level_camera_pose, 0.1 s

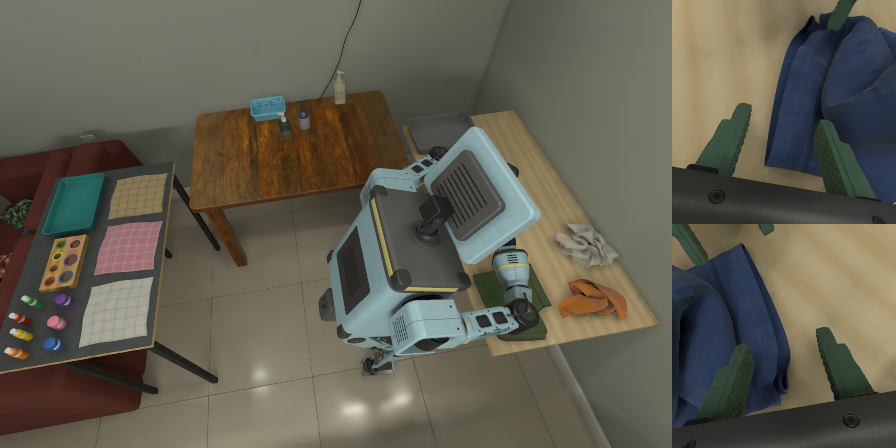R 642 1333 789, 25 82 52, 90 0 -43, 52. L 664 1333 900, -14 82 -56, -98 -2 22, 53. Base. Camera 2207, -3 83 55, 100 4 0
R660833447525582552590500457052 L666833475486582444402498522053 B500500500

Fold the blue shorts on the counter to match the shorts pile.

R659836448523582553590503457052 L665836475484582445403496522053
